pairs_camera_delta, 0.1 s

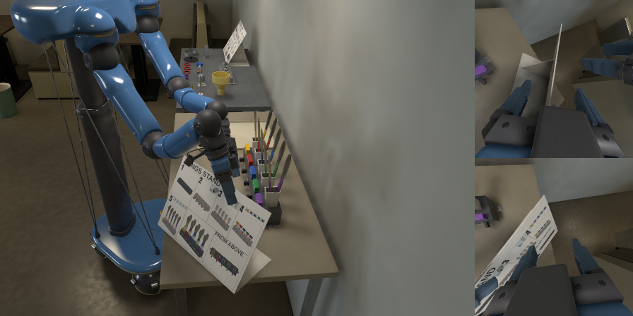R -19 107 984, 28 91 31, 8 30 -95, 71. L -33 51 1124, 17 96 -20, -58 -7 -81, 88. Base. Camera 992, 4 -81 -58

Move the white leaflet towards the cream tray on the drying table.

R: position x=+0 y=+0 z=+0 | L: position x=+0 y=-1 z=+0 rotation rx=-0.1 ry=-0.1 rz=+0.0 grip=-40 | base forward=+0 left=+0 turn_left=+0.0
